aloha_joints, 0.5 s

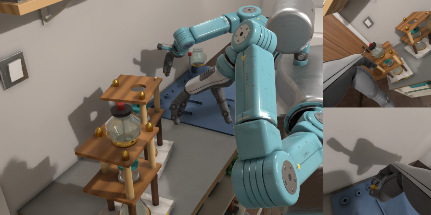R joints 124 67 -118 104 57 -85 122, 551 -469 175, 27 5 -96, 20 -98 0, 12, tips 15 32 124, 24 58 126, 7 60 125. L joints 124 64 -50 130 105 -115 67, 341 269 401, 0 0 -100, -100 0 0, 96, tips 15 12 123, 21 -106 124, 4 -106 125. Torso joints 248. Base. Camera 280 1045 878, 17 -85 -50, -98 -17 -6
[2.164, 1.122, -0.868, 2.272, 1.828, -2.009, 1.176, 1.00, 0.015, 0.012, 0.123, 0.021, -0.106, 0.124, 0.004, -0.106, 0.125, 2.166, 1.178, -2.056, 1.813, 0.998, -1.492, 2.129, 0.12, 0.015, 0.032, 0.124, 0.024, 0.058, 0.126, 0.007, 0.060, 0.125, 0.248, 0.000, 0.000, 0.000]

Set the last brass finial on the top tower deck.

[2.157, 1.125, -0.870, 2.277, 1.824, -2.004, 1.175, 1.00, 0.015, 0.012, 0.123, 0.021, -0.106, 0.124, 0.004, -0.106, 0.125, 2.251, 1.014, -1.953, 1.960, 1.142, -1.648, 2.183, 0.00, 0.019, 0.056, 0.115, 0.021, 0.045, 0.120, 0.006, 0.048, 0.119, 0.249, 0.000, 0.000, 0.000]
